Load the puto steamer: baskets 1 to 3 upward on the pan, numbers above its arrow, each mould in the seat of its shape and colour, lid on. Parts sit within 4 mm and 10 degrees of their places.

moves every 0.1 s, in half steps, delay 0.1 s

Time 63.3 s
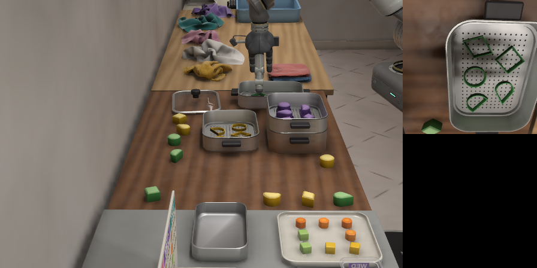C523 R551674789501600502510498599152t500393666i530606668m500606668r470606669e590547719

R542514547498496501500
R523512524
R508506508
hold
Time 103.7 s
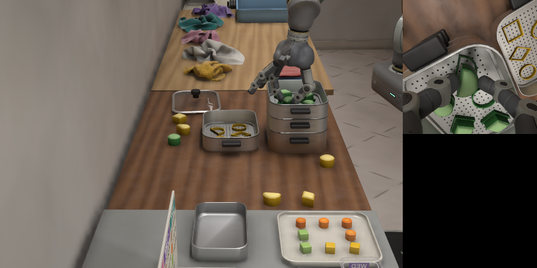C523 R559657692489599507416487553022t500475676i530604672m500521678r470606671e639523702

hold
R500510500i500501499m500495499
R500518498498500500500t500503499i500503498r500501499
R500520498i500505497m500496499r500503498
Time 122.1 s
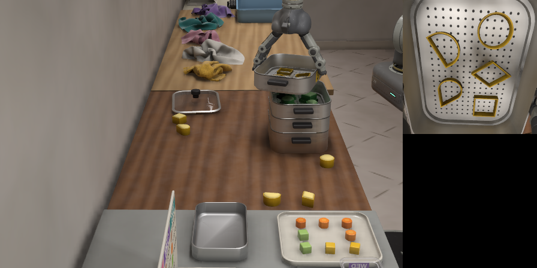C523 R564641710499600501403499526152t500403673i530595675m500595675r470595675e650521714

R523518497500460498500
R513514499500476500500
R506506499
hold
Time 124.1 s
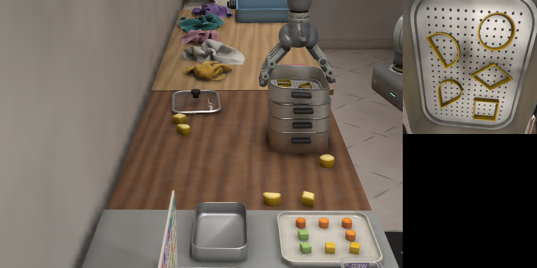C523 R567649709500600500400500504152t500396668i530603670m500603670r470603670e647521712

R500488500m500501500
R500474500
R500460500
R500452500
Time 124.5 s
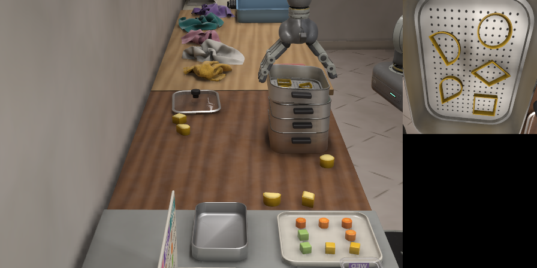C523 R567642709500600500400500504152t500394667i530603670m500604670r470603670e650521715

R500460500
R500474500
R500488500
hold
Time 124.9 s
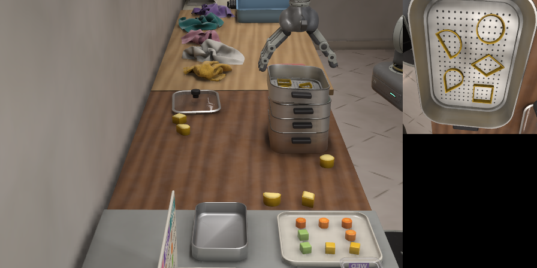C523 R567637709500600500400500504152t500394667i530603670m500604670r470603670e654521718

hold
hold
hold
hold
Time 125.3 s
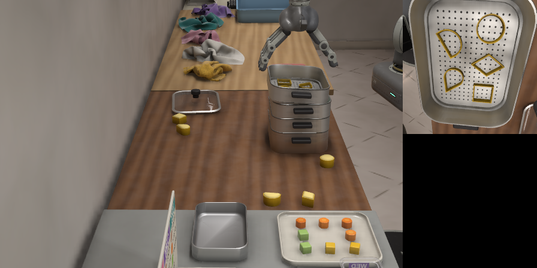C523 R567637709500600500400500504152t500394667i530603670m500604670r470603670e654521718

R500500498
hold
hold
hold
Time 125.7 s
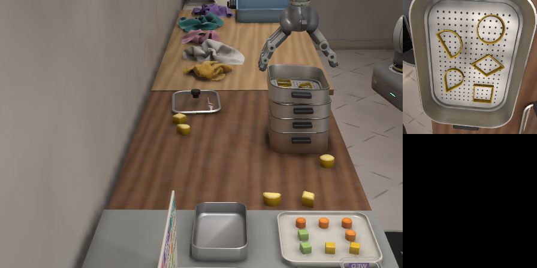C523 R567637709500600500400500504152t500394667i530603670m500604670r470603670e654521718

R502516500
R504534501t500501500m500497501
R504538501t500504502i500499500m500496502r500499500
R502534500t500503502i500498502m500496503r500497502
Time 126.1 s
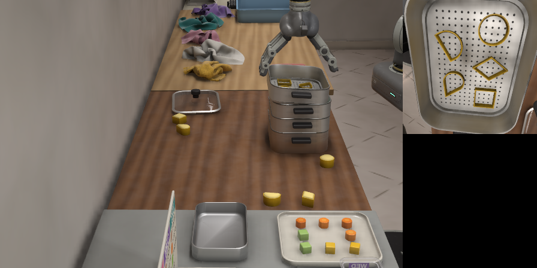C523 R568644709500600500400500504152t500396668i530603670m500601671r470602670e651521715

R500526500500500500500i500496503r500496503
R500520500t500505504i500493505m500494504r500493505
R500512500t500510507i500489507m500493504r500490507
Rt500510506i500495503m500493504r500496503
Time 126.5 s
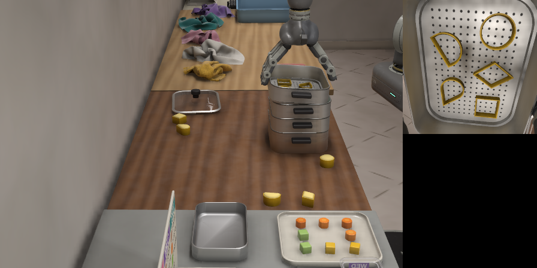C523 R568648709501600500400501504152t500400672i530596675m500596675r470596675e648521713

Rt500503501m500499500r500494503
Rt500510504i500495502m500495502
R500494500t500518507i500490504m500490504r500491503
R502490500t500527510i500486505m500486505r500487504
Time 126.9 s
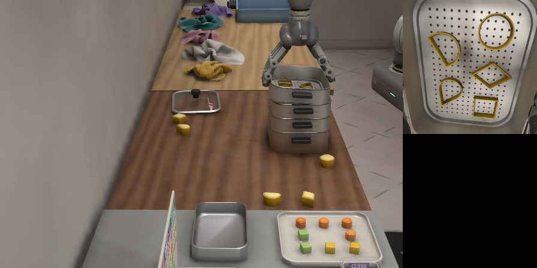C523 R568648709501600500400501504152t500402673i530594676m500594676r470594676e648521713

R504492501t500527510r500487505
R506498501r500489504
R504506501
R502514500t500522508i500491504m500490504r500491504
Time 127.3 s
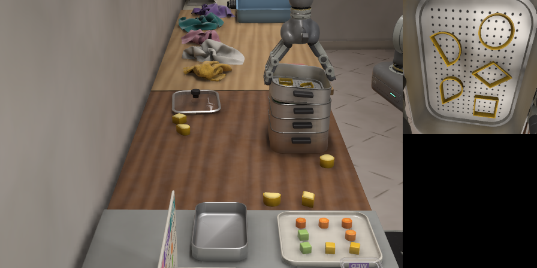C523 R569647709501600500400501504152t500403674i530593676m500593676r470592677e649521714

R502518500t500520507m500491503r500492503
R504518501t500516506i500493503m500493503r500493503
Rt500505502i500497501m500497501r500497501
Rt500499500i500499500m500500501r500499500
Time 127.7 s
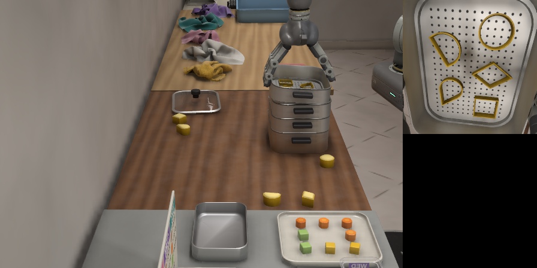C523 R569648709502600500400502504152t500402673i530595676m500594676r470594676e647521712

Rt500498499i500501499m500501499r500501499
Rt500498499i500502499m500501499r500502499
Rt500497498i500503498m500502498r500503498
Rt500493495i500508495m500508495r500508495
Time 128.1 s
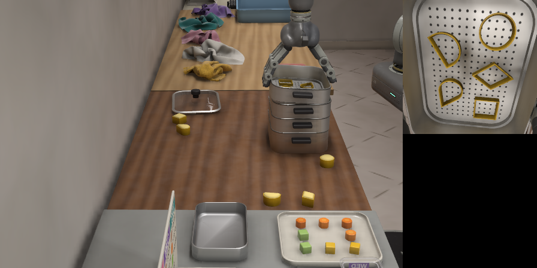C523 R569649709500600500400500504152t500399671i530598674m500598674r470598674e648521713

Ri500508494m500509494r500508494
Rt500496498i500506496r500506496
Rt500499499i500501499m500501499r500501499
R500498500i500498501m500498501r500499501
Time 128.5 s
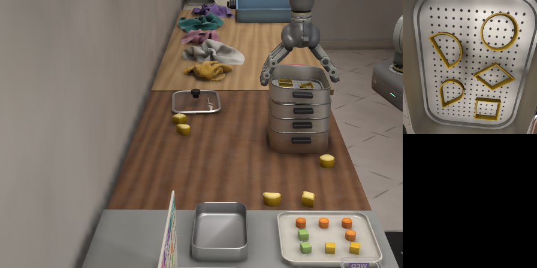C523 R569649709501600500400501504152t500394668i530605669m500605669r470604669e648521713

R500488500
R500476500i500499501
R500462500
R500454500e526502529
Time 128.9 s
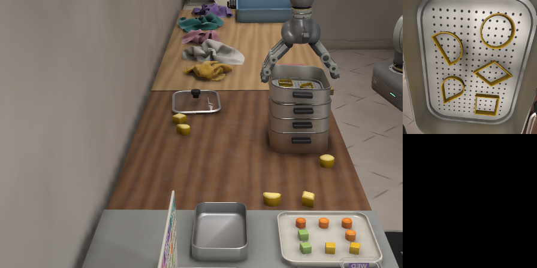C523 R569644709500600500400500504152t500394668i530604670m500604669r470604670e652521716

R500460500e521502526
R500474500e511500515
R498488500
hold
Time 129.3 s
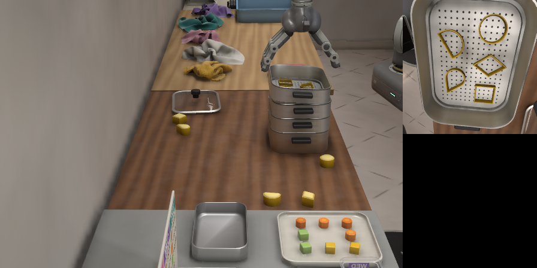C523 R569638709500600500400500504152t500394668i530604670m500604670r470604670e655521720

hold
R500516500
R498532501t500502502i500498502m500498502r500498502
R498536500i500498501m500499500r500498501
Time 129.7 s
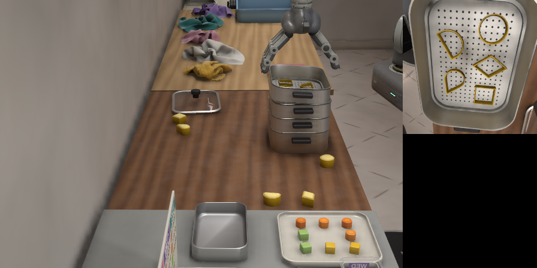C523 R569641709501600500400501504152t500394668i530603670m500603670r470603670e653521718

R500534500i500497502m500498501r500497502
R502526500t500504503i500497502m500499501r500497502
R500520500t500509505i500495503m500496503r500495503
Ri500493504m500496503r500494504
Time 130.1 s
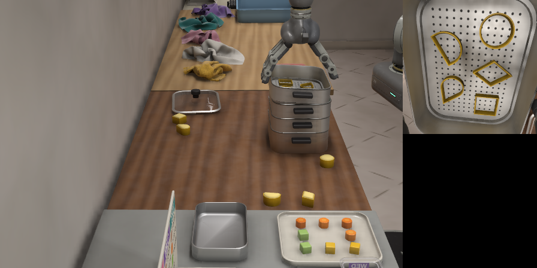C523 R569648709501600500400501504152t500401672i530599673m500600672r470598673e649521714

R500504500t500508504i500495503m500490507
Rt500499500i500496503r500496503
Ri500501500m500499501r500500499
R502496500t500508504i500496502m500497501r500495502
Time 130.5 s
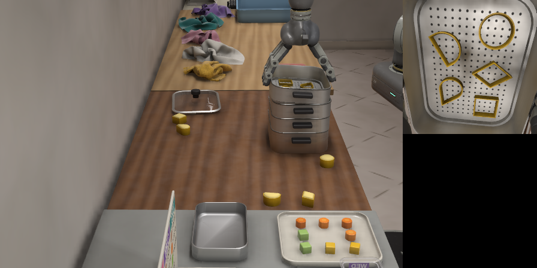C523 R568648709500600500400500504152t500400672i530597675m500596676r470596675e649521714

R504492501t500520508i500492503m500493502r500491503
R504494499t500524509i500488504m500489504r500488505
R506498499t500523508i500488504m500488504r500488505
R506506499t500524508i500487505m500487505r500486506
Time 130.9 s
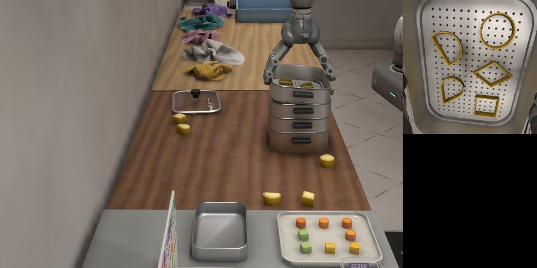C523 R569647709500600500400500504152t500405674i530595675m500595676r470595676e650521715

R504514499i500487505
R504518501r500485506
R504518499t500518507i500490505m500491504r500489505
R506516499t500506503i500497502m500497502r500496502
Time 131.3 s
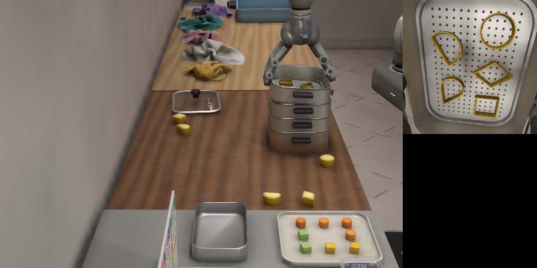C523 R569648709502600500400502504152t500404674i530595675m500595675r470595676e648521713

Rt500499500i500501500m500501500r500501500
Rt500498499i500501499m500501499r500501499
Rt500498498i500501498m500501498r500502498
Rt500497498i500502498m500502498r500502498
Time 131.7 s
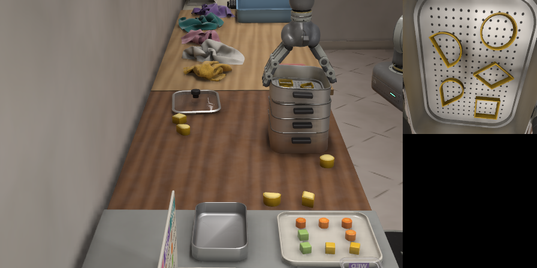C523 R570649709500600500400500504152t500402672i530600672m500600673r470600673e649521714

Rt500492494i500506495m500505496r500505496
Rt500493495i500506495m500506496
Rt500495497i500505496r500503497
Ri500500501m500501500r500501500
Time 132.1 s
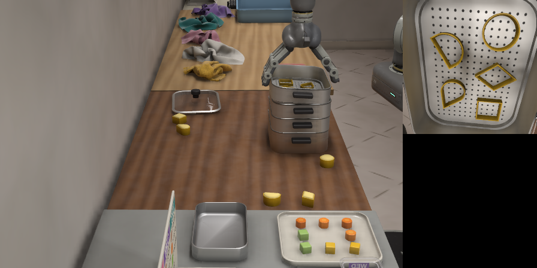C523 R570649709501600500400501504152t500394668i530606668m500605669r470604669e649521714

Ri500498502m500499501
Rr500499501
R500498500
R500488500
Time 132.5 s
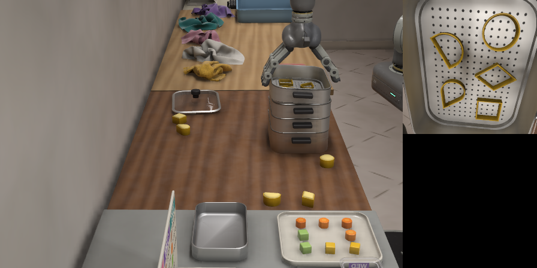C523 R570649709501600500400501504152t500394668i530604670m500604670r470604670e649521714

R500476500
R500462500
R500454502
R500460502
